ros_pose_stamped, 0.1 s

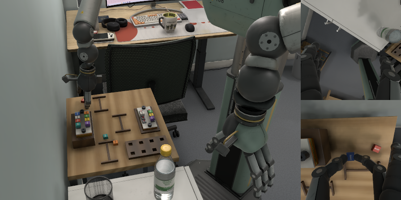R 481 -400 860, 13 -5 -99, -42 -91 -1, 12, tips 0 -16 145, 23 89 140, 0 14 146, -23 92 138. L 484 308 1095, 0 0 -100, 0 -100 0, 126, tips 0 76 145, 23 -74 147, 0 -74 147, -23 -74 147. Camera 935 525 1629, -53 -60 -60, -76 65 1
right_pose: {position: {x: 0.4809, y: -0.3998, z: 0.8601}, orientation: {x: 0.974, y: -0.215, z: 0.070, w: 0.012}}
right_gripper: {position: 0.0123}
right_thumb: {thumb_x: 0.0000, thumb_y: -0.0163, thumb_z: 0.1445}
right_index: {index_x: 0.0230, index_y: 0.0888, index_z: 0.1398}
right_middle: {middle_x: 0.0000, middle_y: 0.0138, middle_z: 0.1462}
right_ring: {ring_x: -0.0230, ring_y: 0.0920, ring_z: 0.1380}
left_pose: {position: {x: 0.4843, y: 0.3078, z: 1.0949}, orientation: {x: -1.000, y: 0.000, z: 0.001, w: 0.000}}
left_gripper: {position: 0.1261}
left_thumb: {thumb_x: 0.0000, thumb_y: 0.0757, thumb_z: 0.1449}
left_index: {index_x: 0.0230, index_y: -0.0741, index_z: 0.1465}
left_middle: {middle_x: 0.0000, middle_y: -0.0741, middle_z: 0.1465}
left_ring: {ring_x: -0.0230, ring_y: -0.0741, ring_z: 0.1465}

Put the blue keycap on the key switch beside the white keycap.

right_pose: {position: {x: 0.4669, y: -0.3837, z: 0.8663}, orientation: {x: 0.946, y: -0.316, z: 0.067, w: 0.019}}
right_gripper: {position: 0.0000}
right_thumb: {thumb_x: 0.0000, thumb_y: -0.0110, thumb_z: 0.1427}
right_index: {index_x: 0.0230, index_y: 0.0861, index_z: 0.1412}
right_middle: {middle_x: 0.0000, middle_y: 0.0069, middle_z: 0.1438}
right_ring: {ring_x: -0.0230, ring_y: 0.0919, ring_z: 0.1382}
left_pose: {position: {x: 0.4839, y: 0.3080, z: 1.0950}, orientation: {x: -1.000, y: 0.000, z: 0.001, w: 0.000}}
